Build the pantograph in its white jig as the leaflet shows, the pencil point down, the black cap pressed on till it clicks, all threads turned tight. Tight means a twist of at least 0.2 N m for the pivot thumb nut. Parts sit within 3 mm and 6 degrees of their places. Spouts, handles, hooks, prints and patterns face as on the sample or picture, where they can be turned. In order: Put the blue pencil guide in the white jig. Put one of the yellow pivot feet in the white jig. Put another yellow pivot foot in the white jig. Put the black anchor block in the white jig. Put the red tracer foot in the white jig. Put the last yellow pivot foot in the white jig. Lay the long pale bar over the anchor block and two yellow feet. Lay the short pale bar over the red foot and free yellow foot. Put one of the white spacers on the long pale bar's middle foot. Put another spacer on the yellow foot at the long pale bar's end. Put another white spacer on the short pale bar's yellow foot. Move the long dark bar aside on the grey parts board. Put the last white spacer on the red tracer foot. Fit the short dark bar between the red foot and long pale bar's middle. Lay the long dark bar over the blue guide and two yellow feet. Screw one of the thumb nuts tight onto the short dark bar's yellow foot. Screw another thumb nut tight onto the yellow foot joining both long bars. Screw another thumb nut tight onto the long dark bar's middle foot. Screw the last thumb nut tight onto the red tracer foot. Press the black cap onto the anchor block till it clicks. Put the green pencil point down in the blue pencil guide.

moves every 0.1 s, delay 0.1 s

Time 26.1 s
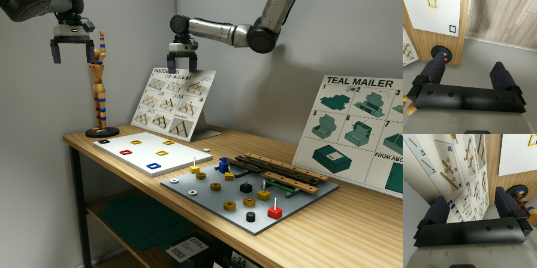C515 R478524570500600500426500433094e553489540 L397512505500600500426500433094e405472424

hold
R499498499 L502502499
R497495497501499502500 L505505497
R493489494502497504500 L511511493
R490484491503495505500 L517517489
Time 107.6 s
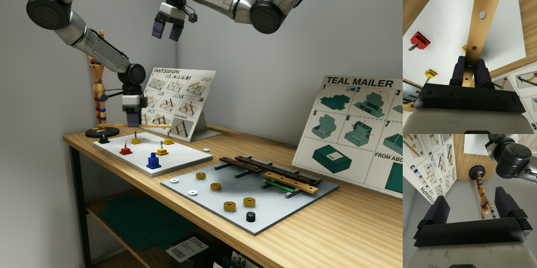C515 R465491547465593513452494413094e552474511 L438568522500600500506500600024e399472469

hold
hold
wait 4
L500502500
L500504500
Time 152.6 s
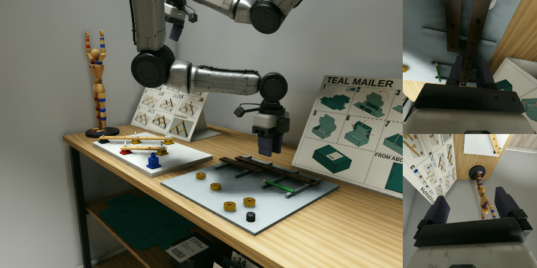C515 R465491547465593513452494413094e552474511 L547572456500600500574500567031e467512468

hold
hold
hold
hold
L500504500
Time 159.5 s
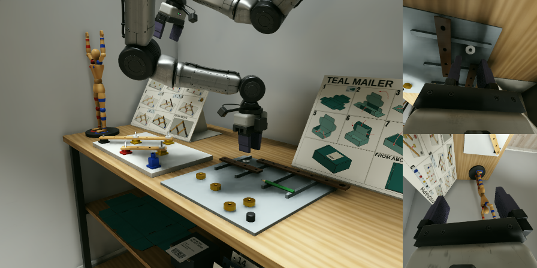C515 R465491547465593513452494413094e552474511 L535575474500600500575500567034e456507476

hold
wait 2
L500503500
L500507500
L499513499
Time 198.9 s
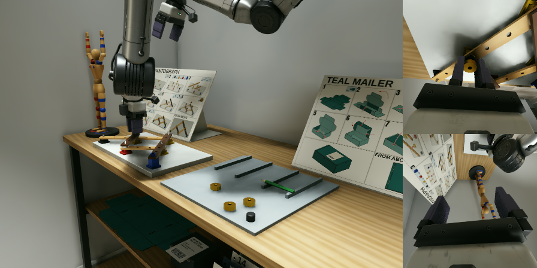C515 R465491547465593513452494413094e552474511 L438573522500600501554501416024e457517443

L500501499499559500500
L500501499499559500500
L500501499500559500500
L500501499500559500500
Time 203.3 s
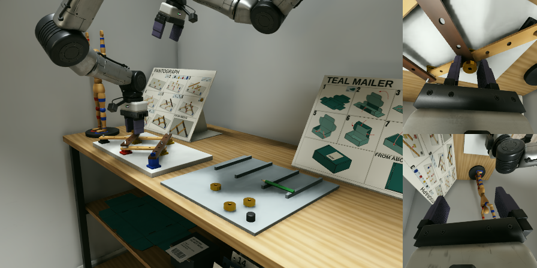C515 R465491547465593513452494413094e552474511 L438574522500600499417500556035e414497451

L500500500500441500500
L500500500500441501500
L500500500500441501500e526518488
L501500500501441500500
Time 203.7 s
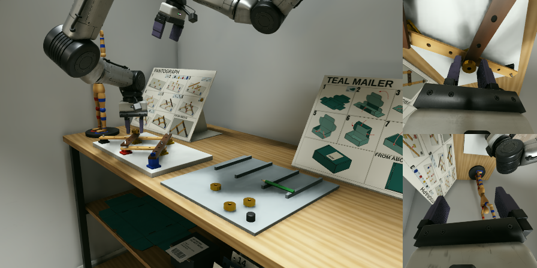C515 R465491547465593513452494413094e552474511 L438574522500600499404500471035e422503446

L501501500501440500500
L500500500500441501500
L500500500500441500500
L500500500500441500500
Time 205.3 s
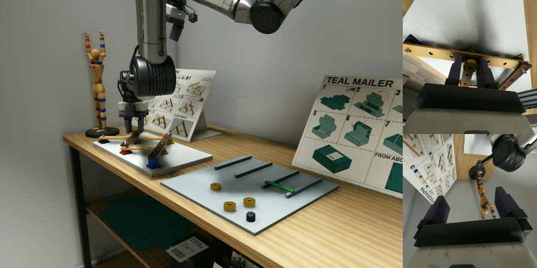C515 R465491547465593513452494413094e552474511 L438574522500600500600500494028e469518447

hold
hold
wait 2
L500500501500515500500
L500500501500531500500
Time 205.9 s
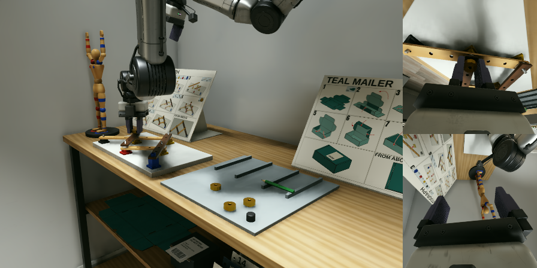C515 R465491547465593513452494413094e552474511 L438574522500600500600500491024e469518447

L500500500500545500500e469499491
L500500500500554500500
L500501500500558500500
L501501500500559500500e461492495
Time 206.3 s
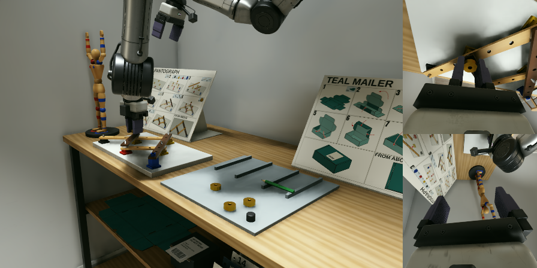C515 R464491547465593513452494413094e552474511 L438574522499600500570500429024e458517443

L501500500500559499500
L501501500499559499500
L501501499499559500500
L501500499499559500500
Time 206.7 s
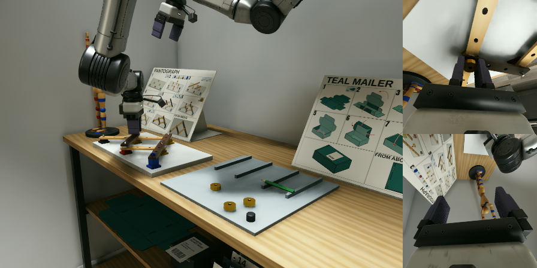C515 R464491547465593513452494413094e552474511 L438574522500600500489500401024e442513442

L501501498499559500500
L501501499499559499500
L500501499499559499500
L500501498500559500500
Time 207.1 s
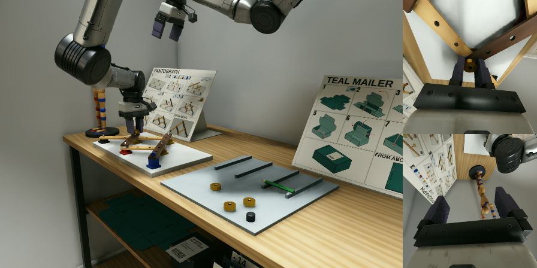C515 R464491547465593513452494413094e552474511 L438574523500600500416500445024e428507444

L500501498500559501500
L500501498499560501500
L499501499499560501500
L499501498499559500500
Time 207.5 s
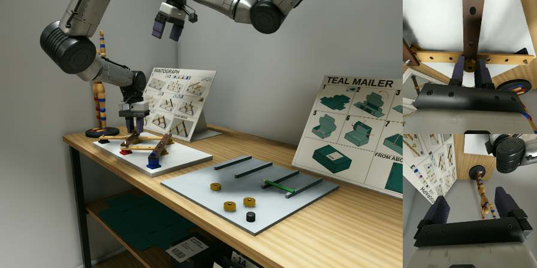C515 R465491547465593513452494413094e552474511 L438574522500600500405500530024e418500448

L499501499499559500500
L499501499500559501500
L499501499500559501500
L499501499500559501500
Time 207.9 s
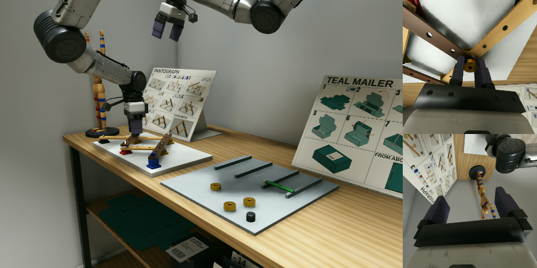C515 R465491547465593513452494413094e552474511 L438574522501600500463500593024e411494453

L498501500500560501500
L498501500500560501500
L498501500500559501500
L499501500500559501500
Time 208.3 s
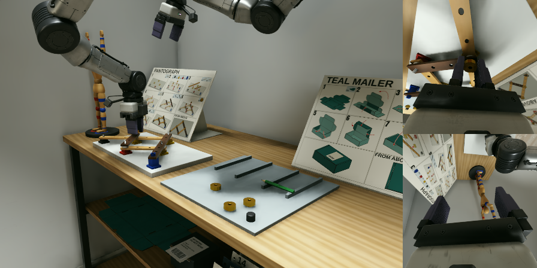C515 R465491547465593513452494413094e552474511 L438574522500600500548500588024e407488458

L499501500500559500500
L499501501500558500500
L499501501500550501500
L500501501500539501511
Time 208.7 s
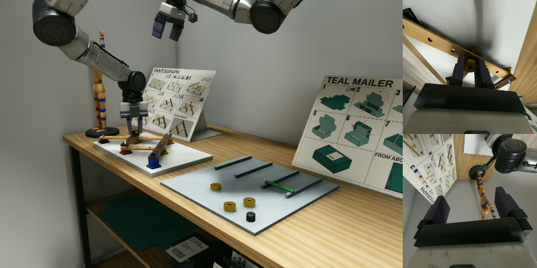C515 R465491547465593513452494413094e552474511 L438574522500600500598500521024e404483462

L500501501500522500500
hold
hold
L501499502501497500500
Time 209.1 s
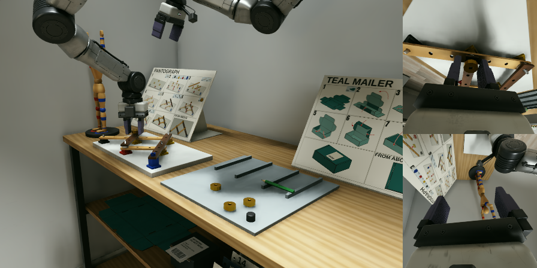C515 R465491547465593513452494413094e552474511 L438574522500600499600500494035e404481464

L500499501500485500500
L500500500500471500500
L501500501500456500500
L501500500500446500500
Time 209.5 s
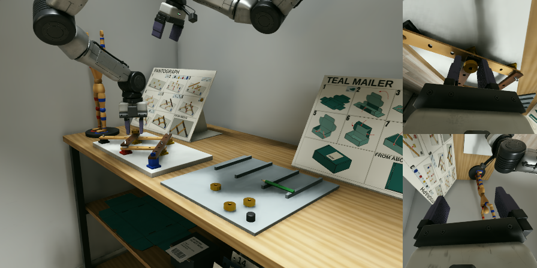C515 R465491547465593513452494413094e552474511 L438574522500600500597500524035e404483463

L500500500500442501500
L500500500500441501500
L500500500500440500500
L500500500500440500500
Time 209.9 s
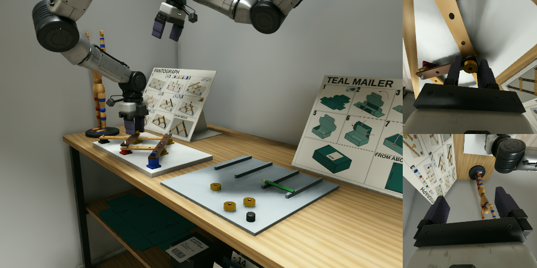C515 R465491547465593513452494413094e552474511 L438574522500600500545500589035e406487459

L500500500500441500500
L501500500500441500500
L500500500500441501500
L500500500500441501500
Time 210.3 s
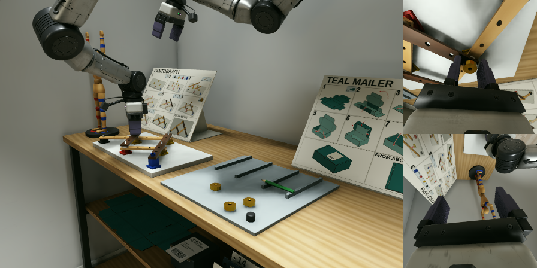C515 R465491547465593513452494413094e552474511 L438574522500600500459501591035e410492454

L500500500500441500500
L500500500501440500500
L500500500500440500500
L501500500500441500500
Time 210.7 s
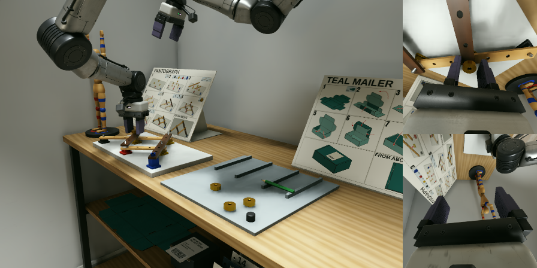C515 R465491547465593513452494413094e552474511 L438574522500600500403500526035e415498449

L501500501500441500500
L500500500500441501500
L500500500500441501500
L500500500500441500500
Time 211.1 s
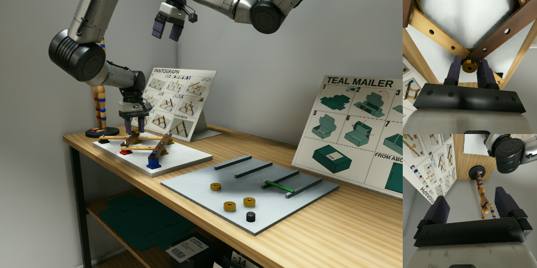C515 R465491547465593513452494413094e552474511 L438574522500600500419500442035e424505445

L500500500500441500500
L500500500500441500500
L501500500500441501500
L501500500500441501500
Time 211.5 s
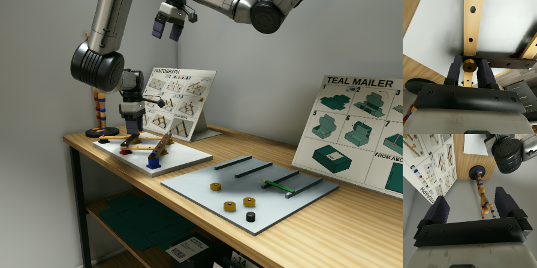C515 R465491547465593513452494413094e552474511 L438574522501600500494500400035e437512442

L500500500500441501500
L500500500500440500500
L500500501500441500500
L500500501500443501500e535505507
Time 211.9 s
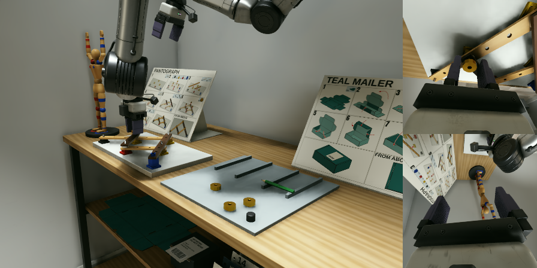C515 R465491547465593513452494413094e552474511 L438574522501600500574499432035e454517443

L500500501500451501500
L500500500500462501465
L501499500500479501500
L501499501500493500500
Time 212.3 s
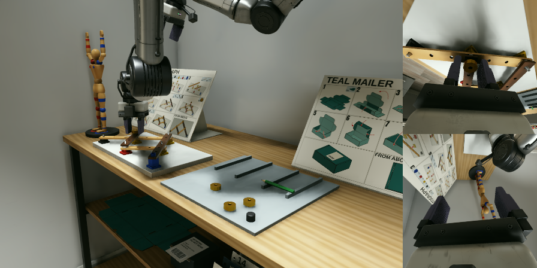C515 R465491547465593513452494413094e552474511 L438574522500600500600500491035e467518447

L499500500
hold
hold
hold
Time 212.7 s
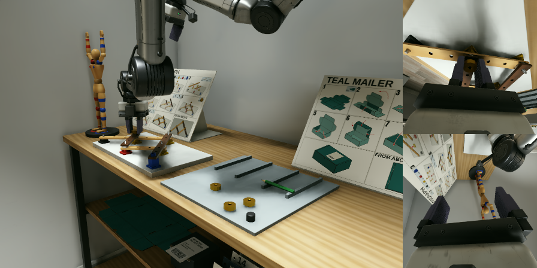C515 R465491547465593513452494413094e552474511 L438574522500600500600500494025e469518447

hold
L500500500500515500500
L500501500500531500500e479499493
L500501500500545500500
L500501500500554500500
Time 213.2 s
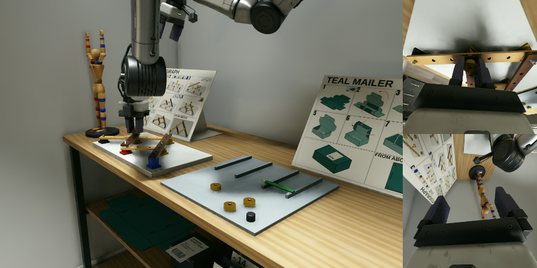C515 R465491547465593513452494413094e552474511 L438574522500600500593500464024e464518445

L500501500500559500500e460494493
L500501499500559500500
L500501499500559500500
L500501499499559500500
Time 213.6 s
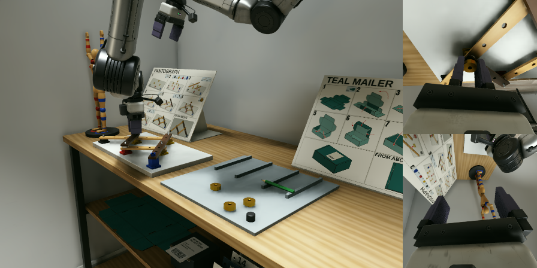C515 R465491547465593513452494413094e552474511 L438574522500600501533501406024e449516442

L500501499499559500500
L500501499499559500500e464485506
L500501499499560500500
L500501499499559500500
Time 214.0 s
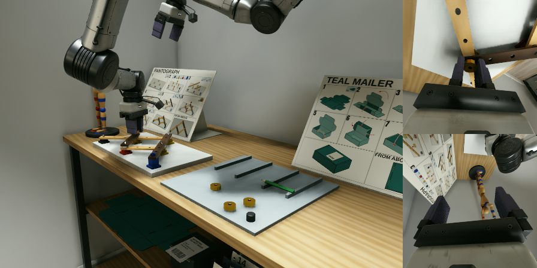C515 R465491547465593513452494413094e552474511 L438574522500600500448500415024e434510442

L500501499499559500500
L500501498500560501500
L500501498500560501500
L500501499499559500500
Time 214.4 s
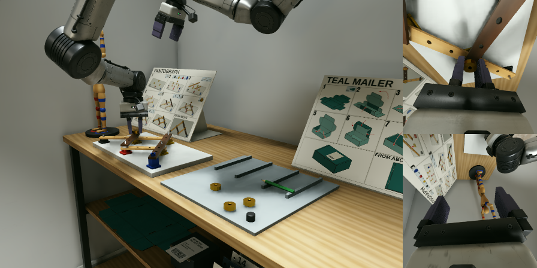C515 R465491547465593513452494413094e552474511 L438574522500600501401500487024e422503446

L499501499499559500500
L499501499500559501500
L499501499500559501500
L499501499499560501500
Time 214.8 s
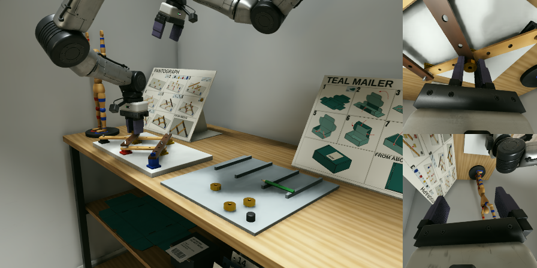C515 R465491547465593513452494413094e552474511 L438574522500600501426500568024e414496450

L499501499499560501500
L499501499500559500500
L499501499500559500500
L499501499500559501500
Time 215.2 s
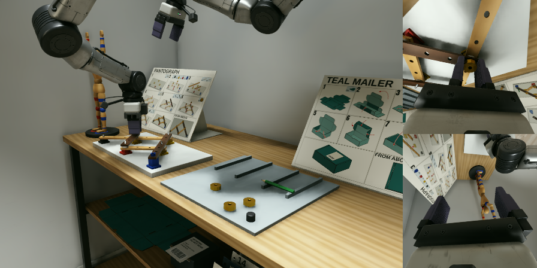C515 R465491547465593513452494413094e552474511 L438574522501600500506500600024e408490456

L499501500500560501500
L499501500500560501500
L499501500500559500500
L499501500500558500500
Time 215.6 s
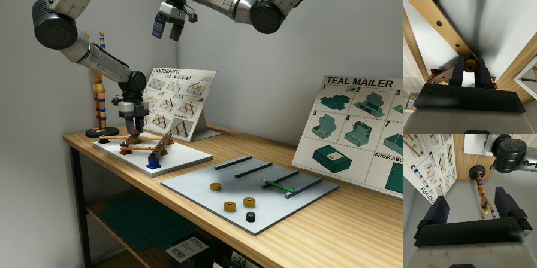C515 R465491547465593513452494413094e552474511 L438574522500600500581500559024e405485460

L500501500500550501500
L500501500500538501511
L500501500500522500500
hold
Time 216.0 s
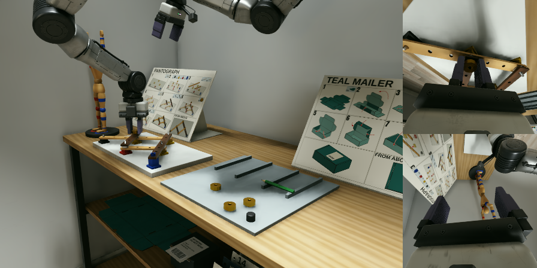C515 R465491547465593513452494413094e552474511 L438574522500600500600500496025e404481464

hold
L501500502500497500500
L500500501500485501500
L500500500500470500500
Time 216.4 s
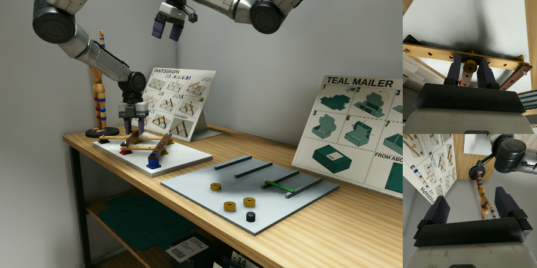C515 R465491547465593513452494413094e552474511 L438574522500600500600500498035e404481464

L501500500500456500500
L500500501500446500500
L500500500500442500500
L500500499500441500500
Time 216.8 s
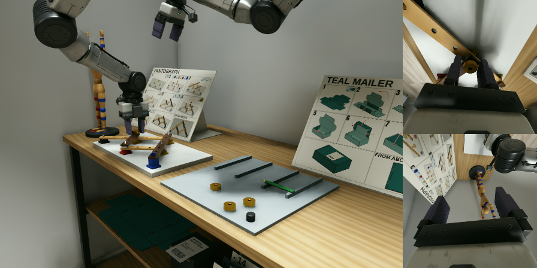C515 R465491547465593513452494413094e552474511 L438574522500600500579500562035e405484461

L500500500500441500500
L500500501500441500500
L500500500500440500500
L500500500500440501500
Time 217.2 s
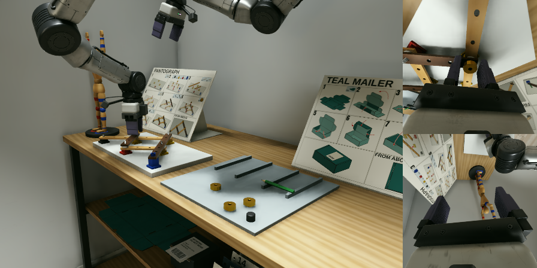C515 R465491547465593513452494413094e552474511 L438574522500600500502500600035e408489457

L500500500500441501500
L501500500500441500500
L501500500500441500500
L500500500500441500500
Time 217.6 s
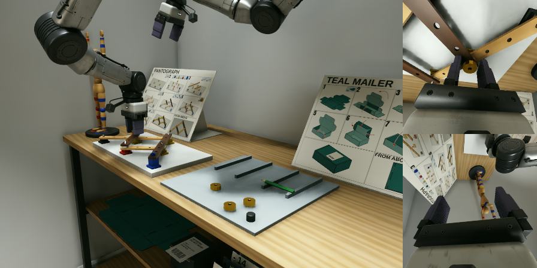C515 R465491547465593513452494413094e552474511 L438574522500600500424500565035e412495452

L500500500500441500500
L500500500500440500500
L500500500500441501500
L500500500500441501500
